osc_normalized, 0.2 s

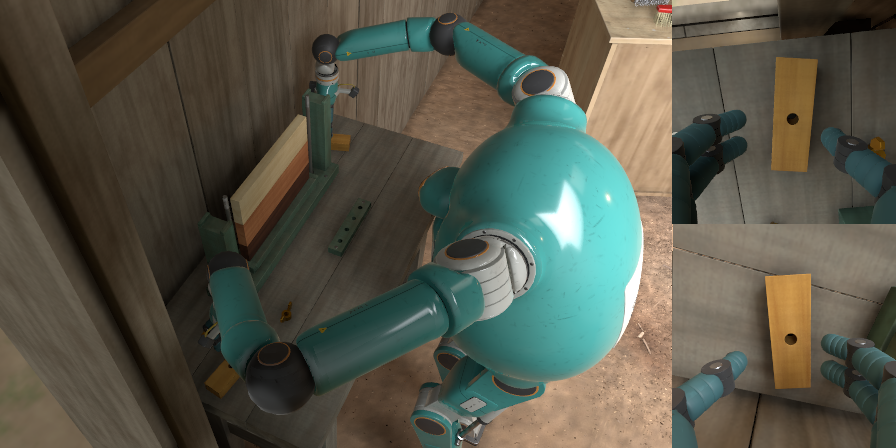R 573 -361 70, 0 0 -100, -30 96 0, 57, tips 0 -38 146, 12 37 147, -12 37 147. L 437 358 73, 2 15 -99, 99 -15 -1, 58, tips 0 38 145, 12 -37 147, -12 -37 147. Base. Camera -11 824 1162, 28 -60 -75, -91 -42 0

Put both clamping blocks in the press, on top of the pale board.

[-0.008, 0.016, -0.055, 0.000, 0.000, 0.000, 0.09, 0.000, 0.000, 0.000, 0.000, 0.000, 0.000, 0.000, 0.000, 0.000, 0.026, 0.001, -0.065, 0.000, 0.000, 0.000, 0.09, 0.000, 0.000, 0.000, 0.000, 0.000, 0.000, 0.000, 0.000, 0.000, 0.000, 0.000, 0.000]
